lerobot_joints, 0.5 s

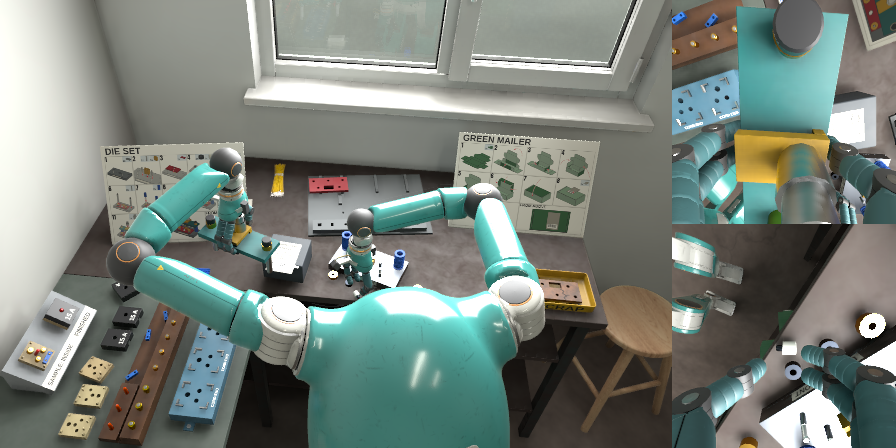R joints 111 35 -84 104 88 -80 70, 418 25 806, -1 0 -100, 92 38 -1, 31, tips 0 -25 145, 12 24 146, -12 23 146. L joints 105 94 -62 110 -73 98 11, 455 334 989, 0 0 -100, 84 -54 0, 65, tips 0 41 145, 12 -41 146, -12 -41 146. Torso joints 397. Base. Camera -542 209 1979, 71 -9 -69, -12 -99 1
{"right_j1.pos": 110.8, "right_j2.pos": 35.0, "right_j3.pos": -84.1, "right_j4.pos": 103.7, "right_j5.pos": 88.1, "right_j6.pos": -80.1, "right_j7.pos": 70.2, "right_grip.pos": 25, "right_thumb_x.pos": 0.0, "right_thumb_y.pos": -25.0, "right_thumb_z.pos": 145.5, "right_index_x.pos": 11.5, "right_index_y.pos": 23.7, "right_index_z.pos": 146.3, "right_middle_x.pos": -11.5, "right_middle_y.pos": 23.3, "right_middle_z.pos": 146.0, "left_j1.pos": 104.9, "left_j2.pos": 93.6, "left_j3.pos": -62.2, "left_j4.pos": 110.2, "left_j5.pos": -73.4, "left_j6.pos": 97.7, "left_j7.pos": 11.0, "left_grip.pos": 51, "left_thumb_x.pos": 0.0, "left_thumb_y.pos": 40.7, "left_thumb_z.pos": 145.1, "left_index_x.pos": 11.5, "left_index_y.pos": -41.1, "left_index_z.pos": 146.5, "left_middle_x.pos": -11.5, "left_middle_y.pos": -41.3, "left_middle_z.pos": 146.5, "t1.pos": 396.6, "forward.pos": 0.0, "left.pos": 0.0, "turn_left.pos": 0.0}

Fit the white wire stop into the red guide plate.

{"right_j1.pos": 109.7, "right_j2.pos": 34.5, "right_j3.pos": -84.8, "right_j4.pos": 103.7, "right_j5.pos": 86.4, "right_j6.pos": -79.2, "right_j7.pos": 73.7, "right_grip.pos": 25, "right_thumb_x.pos": 0.0, "right_thumb_y.pos": -25.3, "right_thumb_z.pos": 145.5, "right_index_x.pos": 11.5, "right_index_y.pos": 24.0, "right_index_z.pos": 146.4, "right_middle_x.pos": -11.5, "right_middle_y.pos": 23.6, "right_middle_z.pos": 146.1, "left_j1.pos": 105.3, "left_j2.pos": 93.6, "left_j3.pos": -61.9, "left_j4.pos": 110.1, "left_j5.pos": -73.1, "left_j6.pos": 98.2, "left_j7.pos": 11.1, "left_grip.pos": 40, "left_thumb_x.pos": 0.0, "left_thumb_y.pos": -6.0, "left_thumb_z.pos": 126.2, "left_index_x.pos": 11.5, "left_index_y.pos": -1.1, "left_index_z.pos": 135.4, "left_middle_x.pos": -11.5, "left_middle_y.pos": -0.3, "left_middle_z.pos": 134.5, "t1.pos": 397.0, "forward.pos": 0.0, "left.pos": -0.2, "turn_left.pos": 0.0}
